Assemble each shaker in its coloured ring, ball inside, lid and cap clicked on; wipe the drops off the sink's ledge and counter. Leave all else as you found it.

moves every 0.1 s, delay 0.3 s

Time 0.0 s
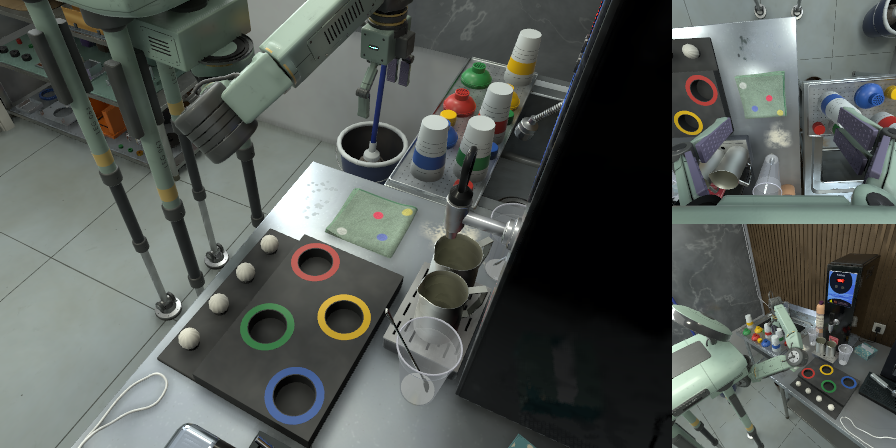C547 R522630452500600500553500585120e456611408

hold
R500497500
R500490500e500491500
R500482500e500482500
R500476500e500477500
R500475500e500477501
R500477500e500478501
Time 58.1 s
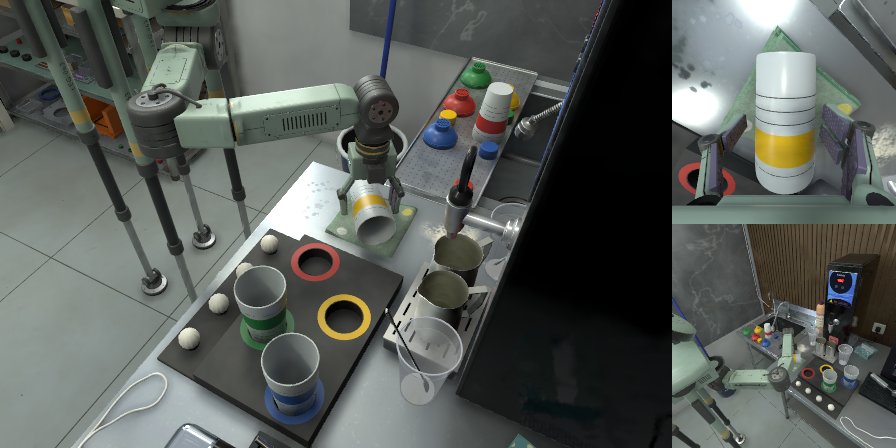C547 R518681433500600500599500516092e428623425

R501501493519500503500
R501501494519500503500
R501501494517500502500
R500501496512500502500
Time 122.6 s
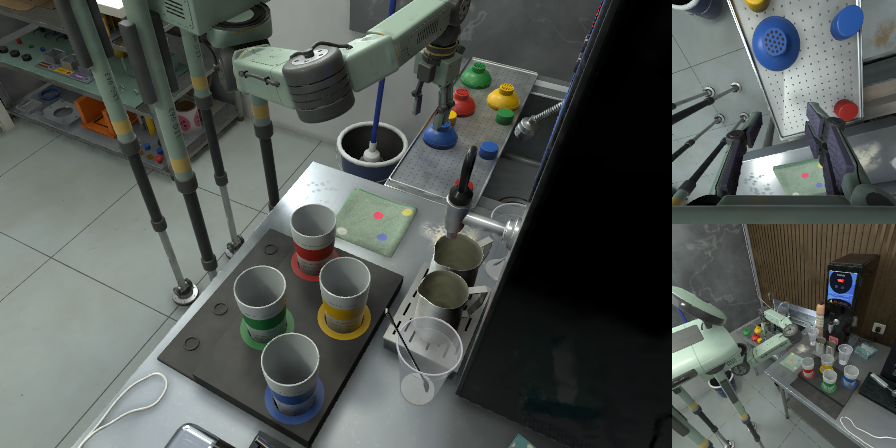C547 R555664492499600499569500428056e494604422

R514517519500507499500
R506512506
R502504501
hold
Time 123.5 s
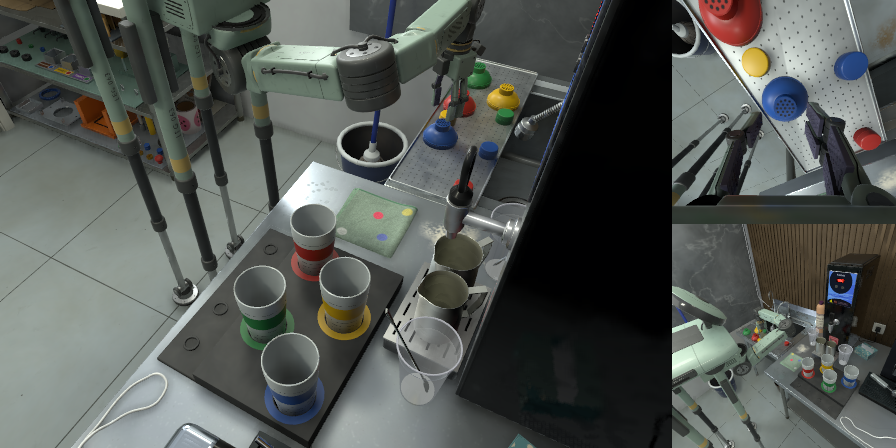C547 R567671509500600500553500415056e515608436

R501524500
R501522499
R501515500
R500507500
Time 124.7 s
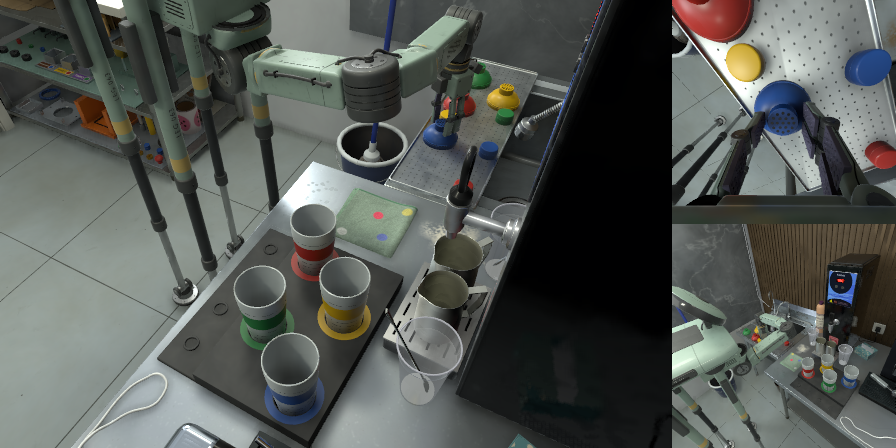C547 R568682508500600500553500415044e516613435

hold
hold
hold
hold
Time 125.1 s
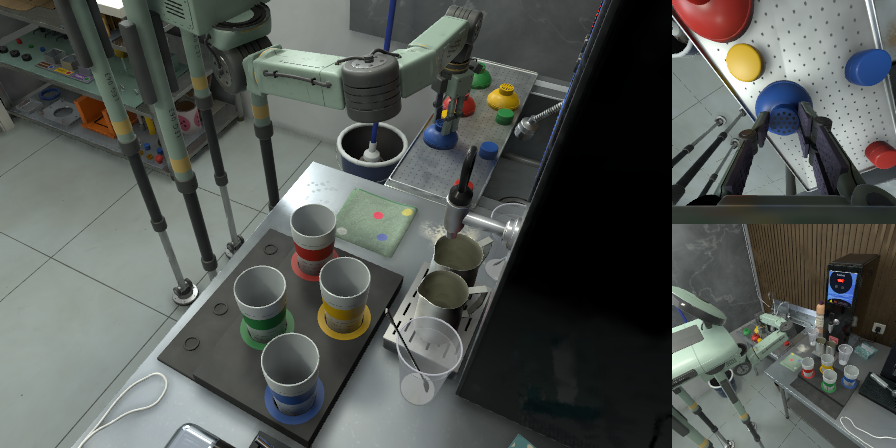C547 R568682509500600500553500415036e516613435

R500492500
R499484498
R495474490
R490468480
R484470468
R479476458
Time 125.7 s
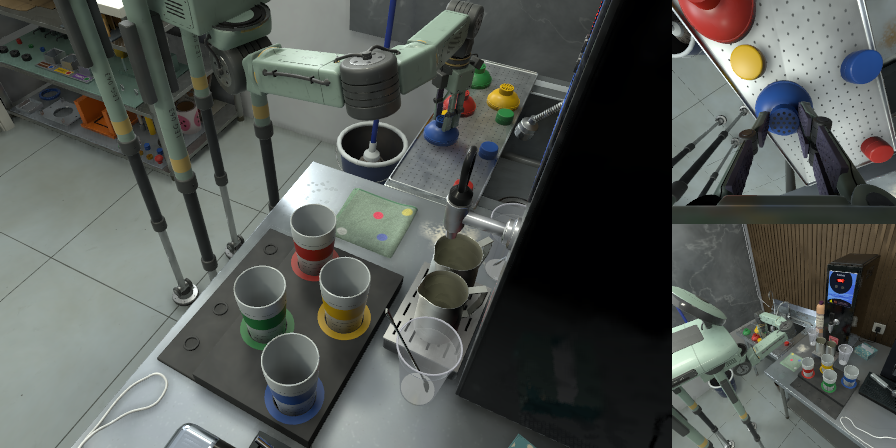C547 R567678508500600500553500415036e515612435

R476480453
R475481451
R475481451
R476481451
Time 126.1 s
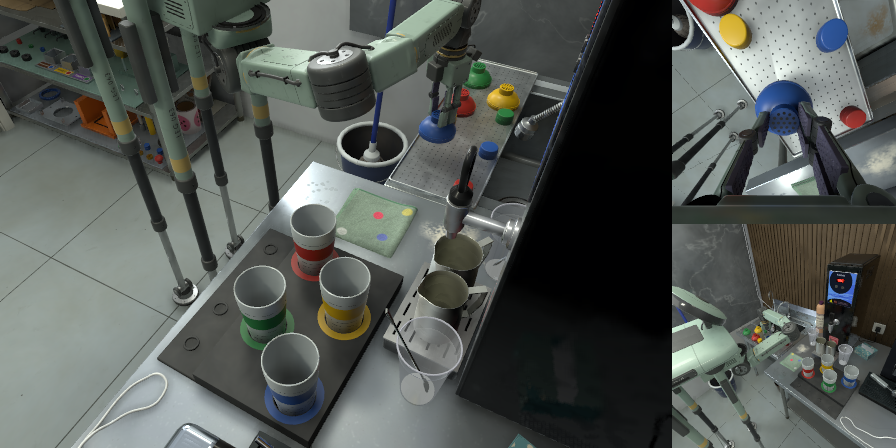C547 R560666493501600500553500415036e503606426

R475480450e453503481
R475480450
R475481451
R475481450
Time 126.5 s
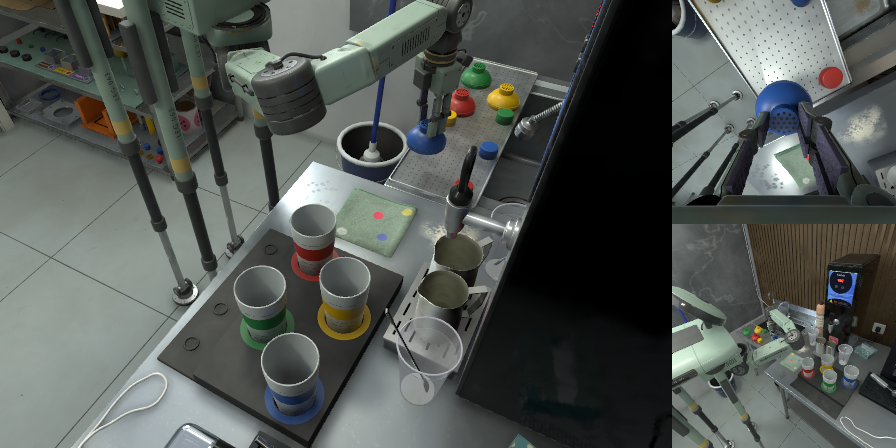C547 R550658473501600500553500415036e483605416

R475481451
R476482451
R475483450e459496501
R475484449e459489505
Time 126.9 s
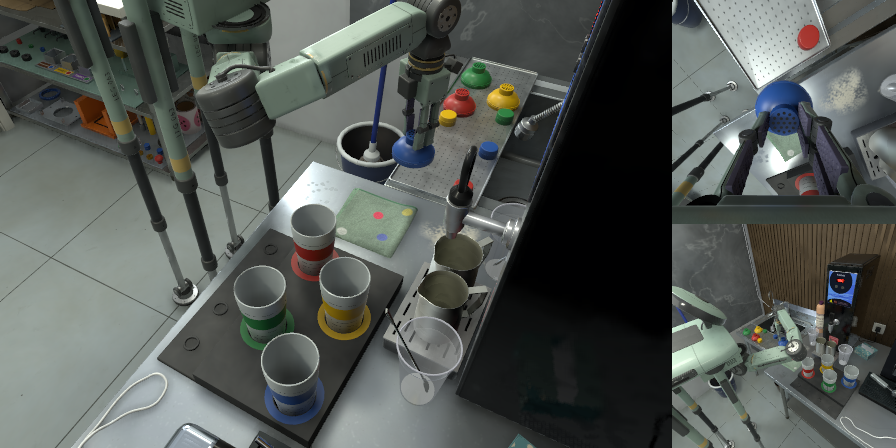C547 R540650452501600500553500415035e464607410

R474484449e463493505
R475486450e470501503
R475489449e471495507
R475490449e472489510
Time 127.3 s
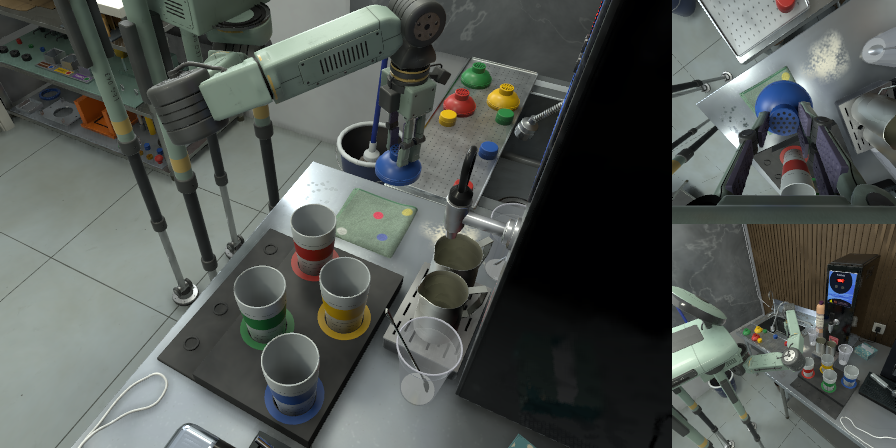C547 R529643431500600500553500415035e446605410

R475490450e477494508
R474491448e482501504
R474494448
R474495448e488496505
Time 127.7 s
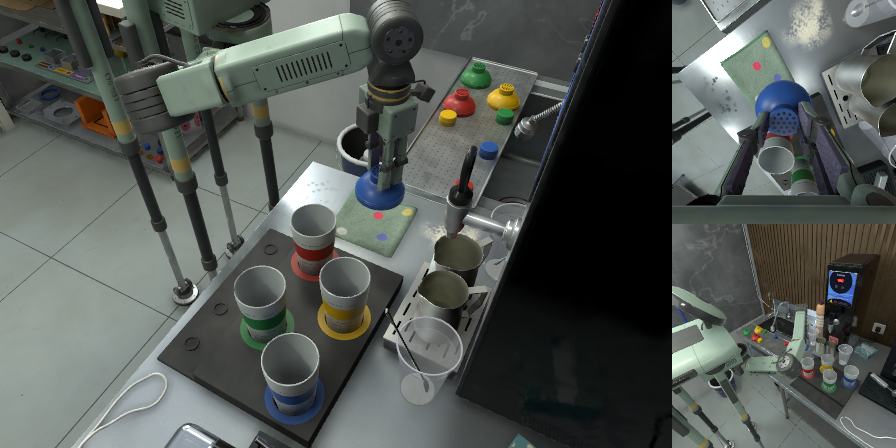C547 R519638410500600500553500415035e434603413

R474497448e491490507
R474496448e495493505
R474497447
R474497448
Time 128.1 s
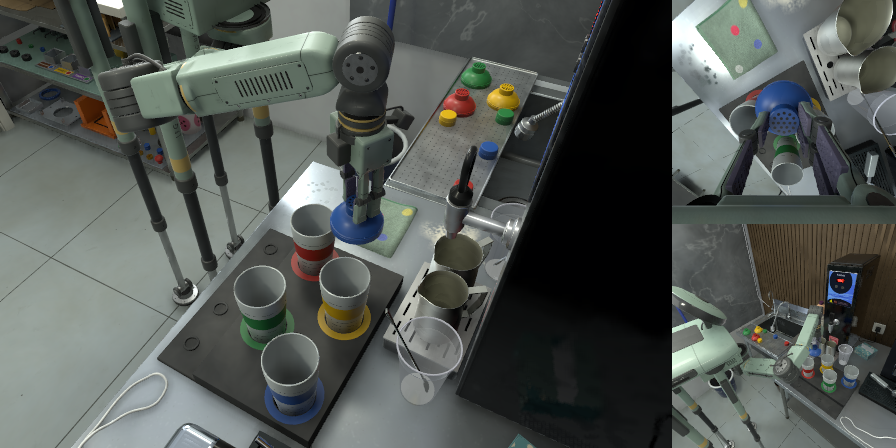C547 R508635388500600501553500415035e427604414

R475497448
R475497448
R474498448
R474498448
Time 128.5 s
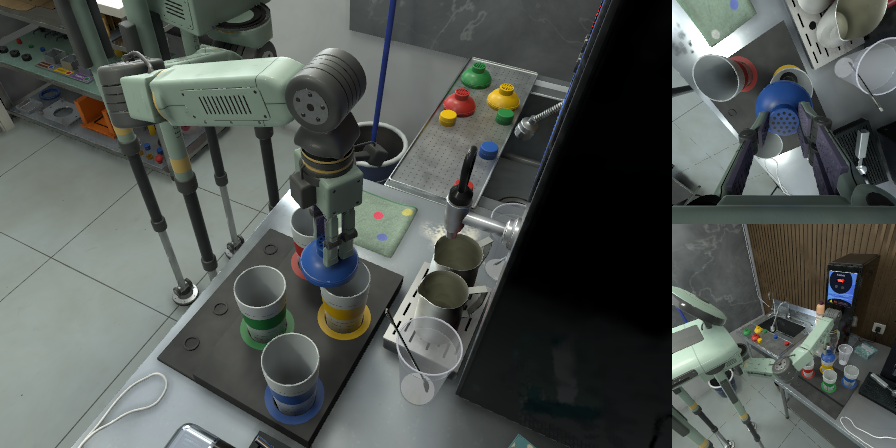C547 R497633366500600501553500415035e427603415

R477499451
R479500454
R484505464
R490508476
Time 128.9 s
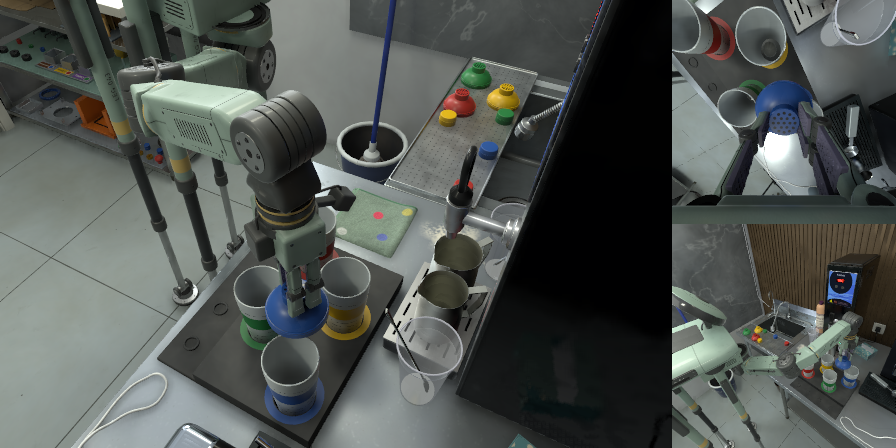C547 R486632345500600501553501415035e434603413

R495509486
R499508494
hold
hold
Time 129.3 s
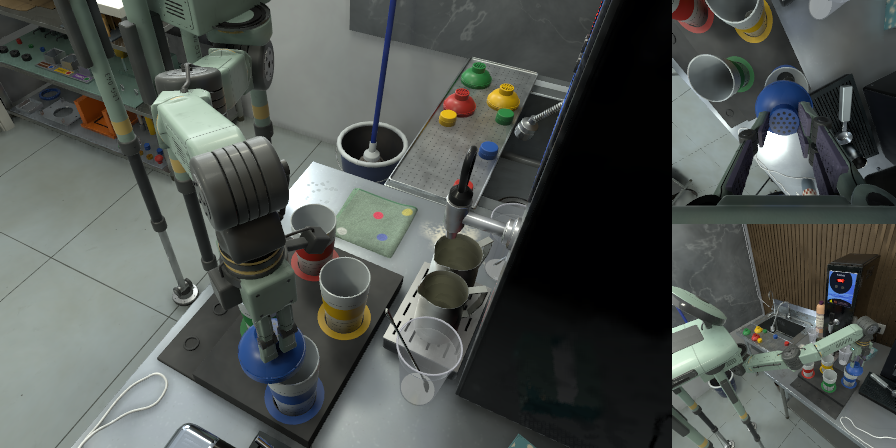C547 R480634331500600500553500415035e448604411

R501500500
hold
hold
hold
hold
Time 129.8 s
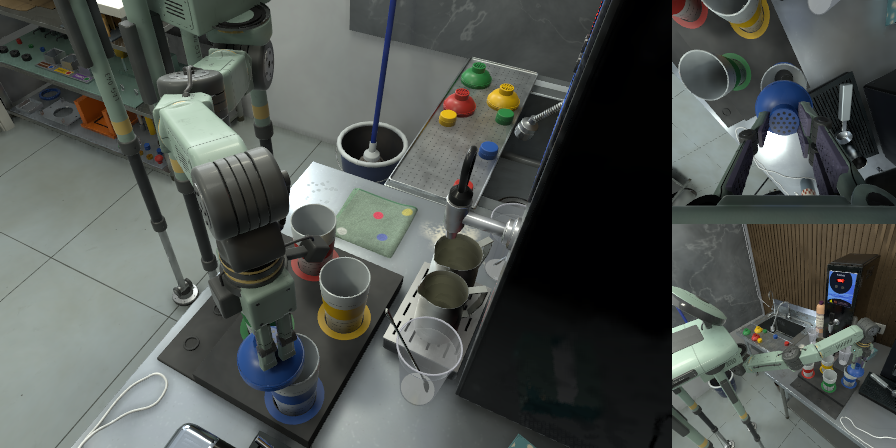C547 R480636331500600500553500415035e448605410

R502501502
R505503504
R510506507
R513508508
R512511507
R507512505
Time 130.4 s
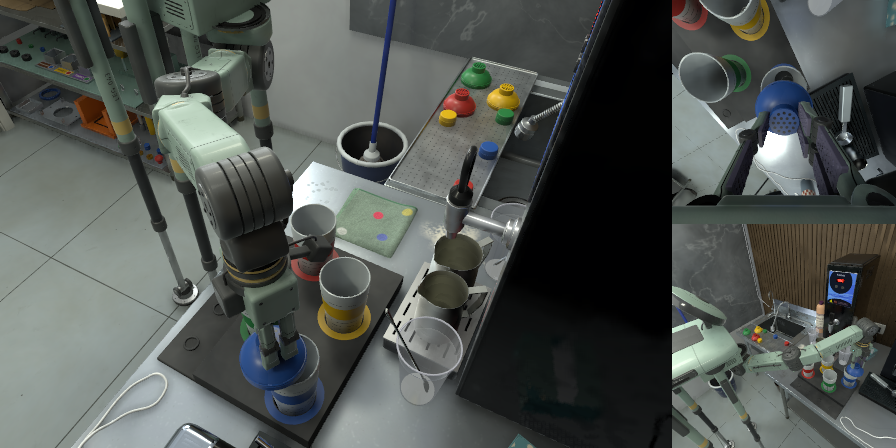C547 R481637331500600500553500415035e447605410

R503513502
R501512500
R500511500
R500510500
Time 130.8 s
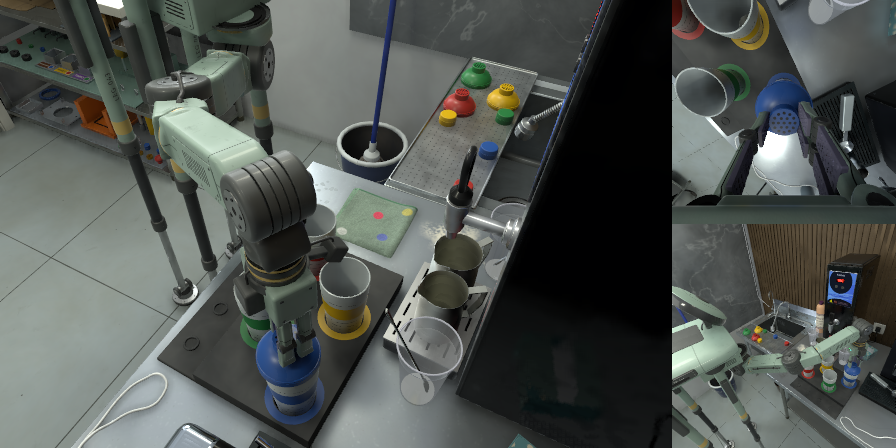C547 R485641334500600499553500415035e443607410

R500511500
R500511499
R501511499501500500500
hold
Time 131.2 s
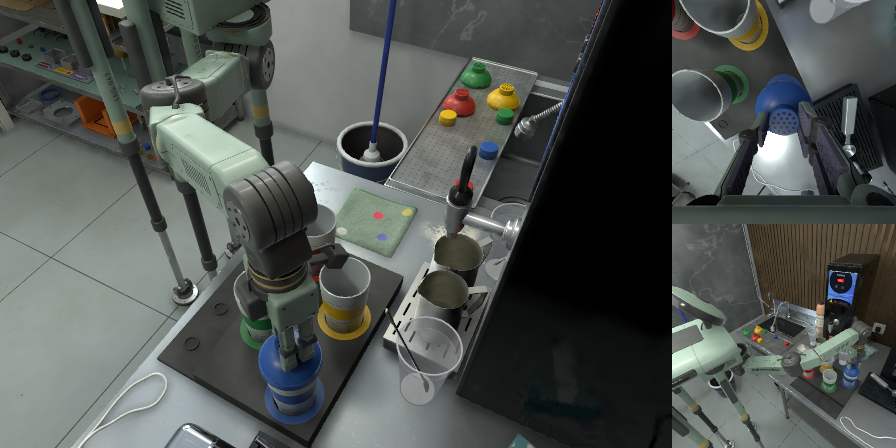C547 R485644334500600499553499415035e441609409

hold
hold
hold
hold
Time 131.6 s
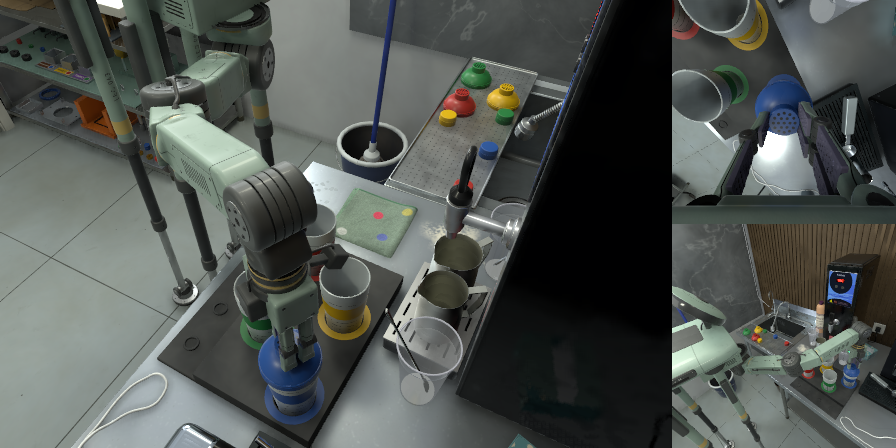C547 R485644334500600499553499415035e442609409

R501509500
R501506500
R500504499
R500502499501500500520
R501501500
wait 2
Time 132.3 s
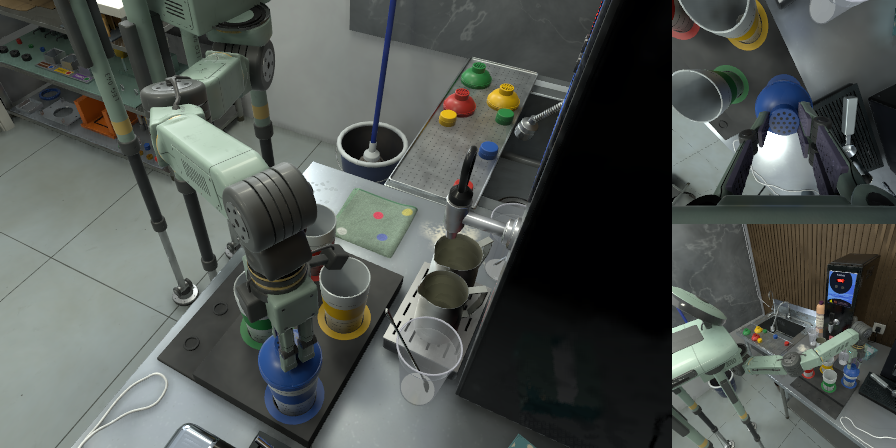C547 R485644334500600500553500415035e442609409

hold
hold
hold
hold
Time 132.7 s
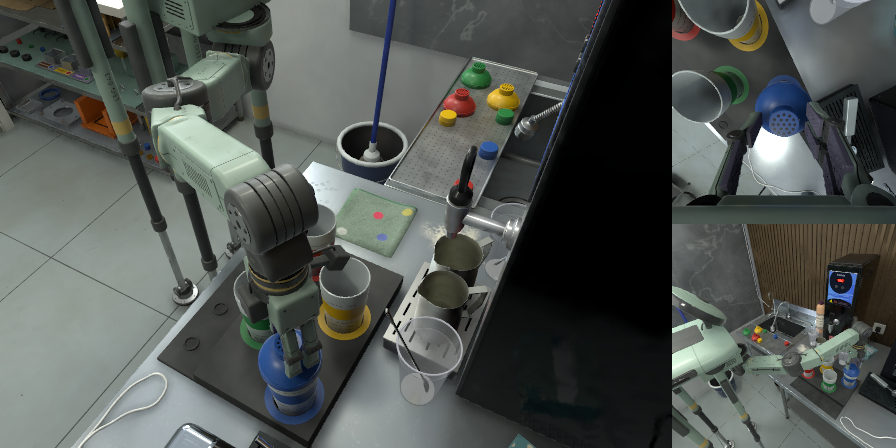C547 R485644334500600500553500415056e442609409

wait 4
R500492501
R502483504
R507478515
R514480527
R520490542
R526501553
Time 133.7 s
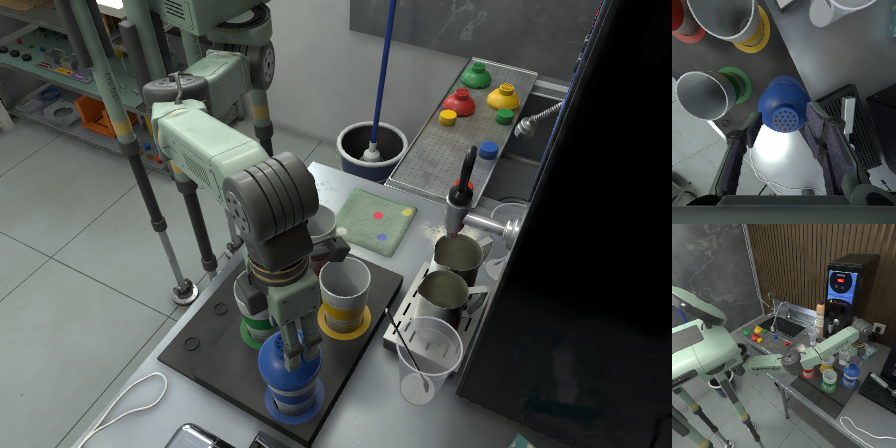C547 R486640335500600500553500415056e443607410

R528507557
R529508558
R529508558
R530509560
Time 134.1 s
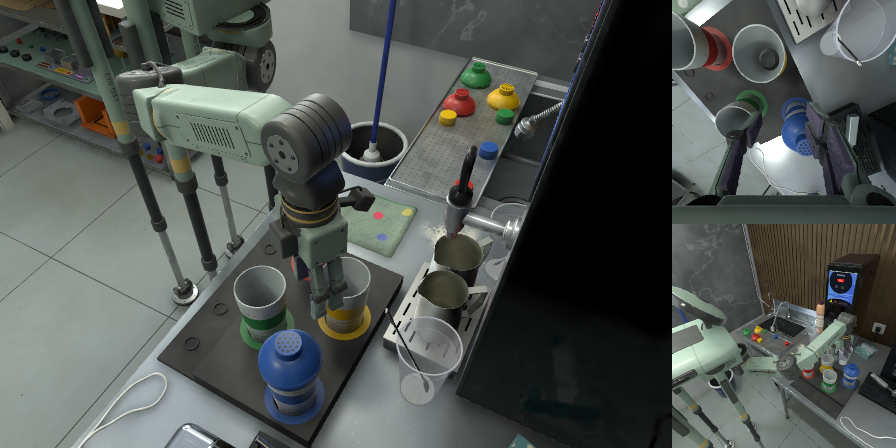C547 R495637354500600499553499415056e433605412

R529509560
R529508559
R529508558
R529508558
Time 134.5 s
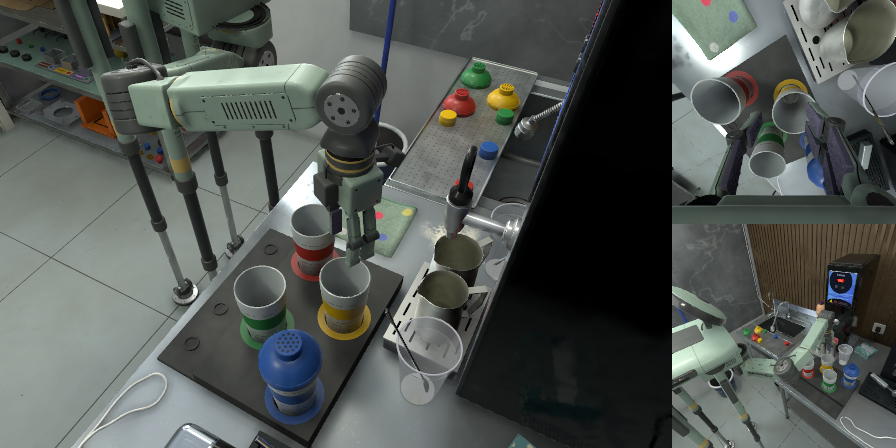C547 R507640378500600499553499415056e428605414

R529508558
R530508560
R530508559
R530509559
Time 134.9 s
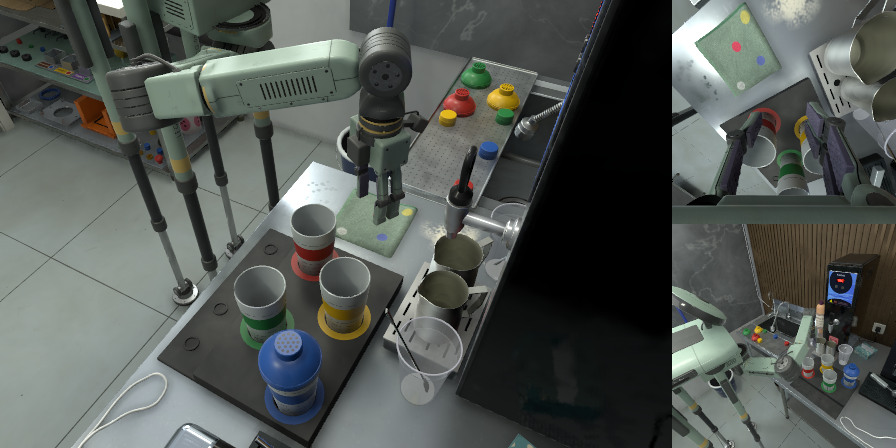C547 R518644403500600499553499415056e430603414

R529508558
R529508558e539500496
R529508559e546507495
R529508557
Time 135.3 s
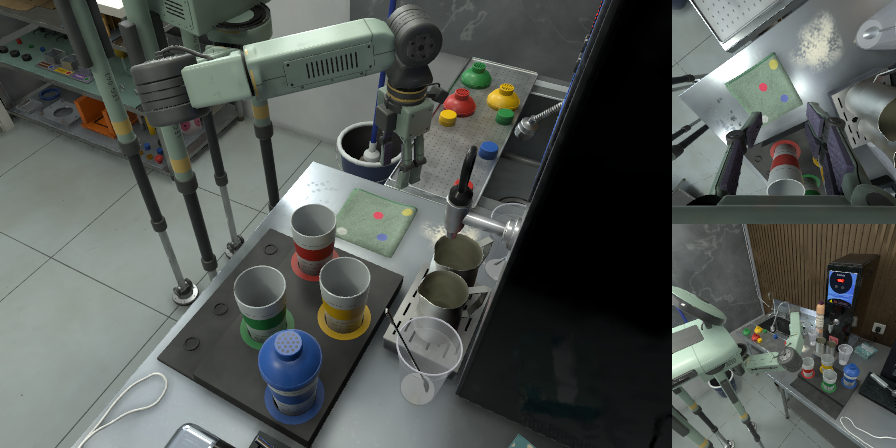C547 R530647427500600499553500415056e440600413

R529508558e551501504
R528508558e555509505
R529509557e556507510
R529508557
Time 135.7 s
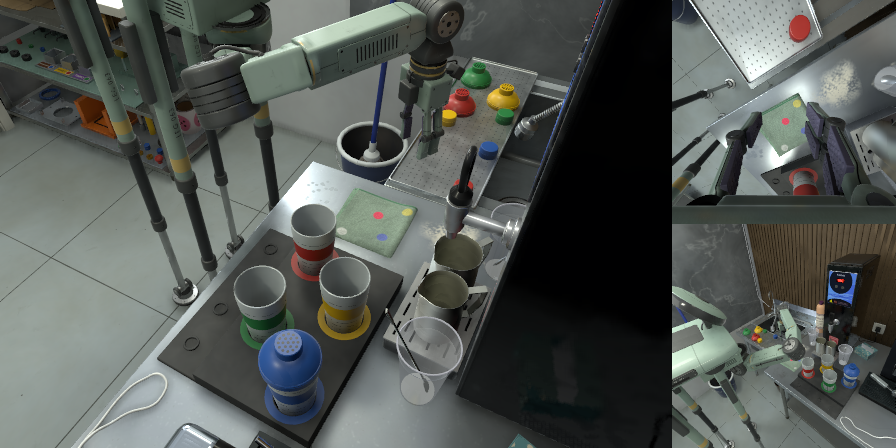C547 R542650452500600499553500415056e459600412

R529507559e556500522
R528507557e557511523
R529509557e555511527
R529509558e552504534
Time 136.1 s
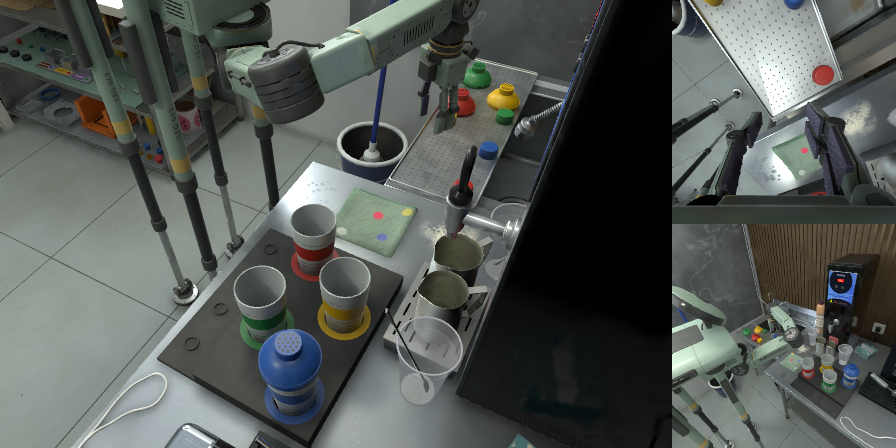C547 R554654476499600499553500415056e482601417

R529508559
R528507557
R529508558
R530508558
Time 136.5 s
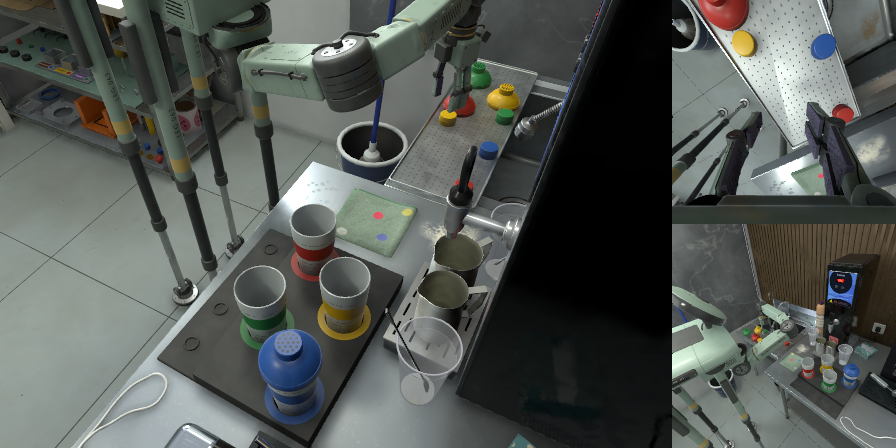C547 R565657500499600500553500415056e506604429

R530508559
R529508557
R529508557
R529508557
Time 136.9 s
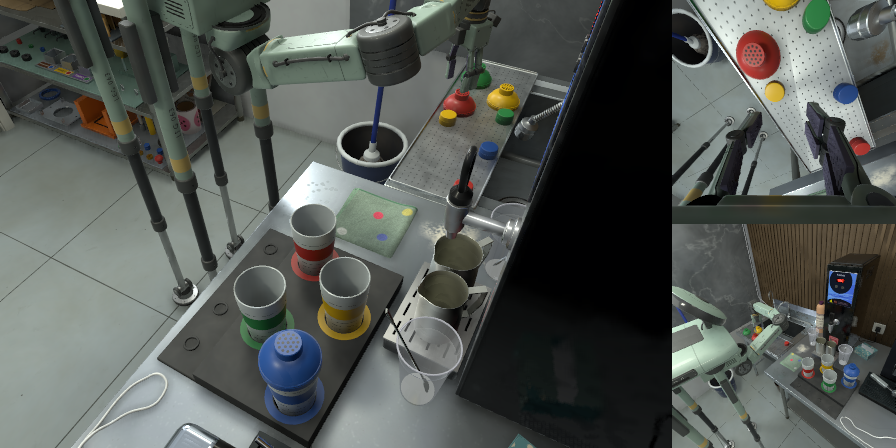C547 R577661525499600500553500415056e523604449

R529508558
R529508557
R530508557
R529509555
